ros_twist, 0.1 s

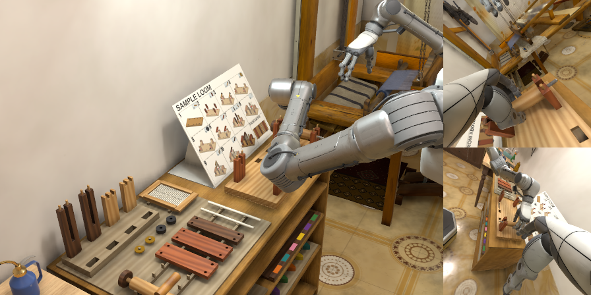R 648 -271 1002, 0 0 -100, 13 99 0, 104, tips 9 -10 133, 26 112 135, 6 113 135, -10 43 72. L 681 -17 843, 6 -3 -100, -39 92 -5, 26, tips 15 -29 134, 26 -71 135, 7 -72 135, -11 -47 60. Base. Camera -424 1069 1678, 71 -49 -51, -58 -81 -2

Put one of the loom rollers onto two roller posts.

right_twist: {linear: {x: 0.000, y: 0.000, z: 0.000}, angular: {x: 0.00, y: 0.00, z: 0.00}}
right_gripper: {position: 0.104}
right_thumb: {thumb_x: 0.000, thumb_y: 0.000, thumb_z: 0.000}
right_index: {index_x: 0.000, index_y: 0.000, index_z: 0.000}
right_middle: {middle_x: 0.000, middle_y: 0.000, middle_z: 0.000}
right_ring: {ring_x: 0.000, ring_y: 0.000, ring_z: 0.000}
left_twist: {linear: {x: 0.000, y: 0.000, z: 0.000}, angular: {x: 0.00, y: 0.00, z: 0.00}}
left_gripper: {position: 0.012}
left_thumb: {thumb_x: 0.000, thumb_y: 0.090, thumb_z: 0.030}
left_index: {index_x: 0.010, index_y: -0.050, index_z: 0.020}
left_middle: {middle_x: 0.000, middle_y: -0.030, middle_z: 0.010}
left_ring: {ring_x: 0.000, ring_y: 0.000, ring_z: 0.000}
cmd_vel: {linear: {x: 0.000, y: 0.000}, angular: {z: 0.00}}
